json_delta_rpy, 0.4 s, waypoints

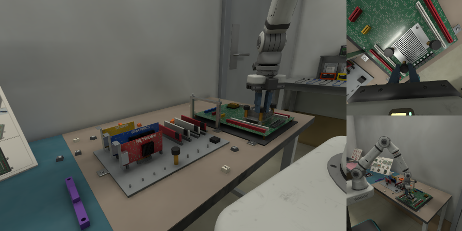R 429 -316 78, 1 0 -100, -48 -88 0, 22. Base. Camera 83 274 268, 81 -50 -32, -54 -84 -3

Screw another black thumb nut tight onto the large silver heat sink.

{"arm": {"position": {"x": -1.6, "y": 0.8, "z": -0.2}, "rotation": {"roll": -0.1, "pitch": 0.5, "yaw": -56.0}, "grip": 0.00}, "base": {"forward": 0.2, "left": 0.0, "turn_left": 0.0}}
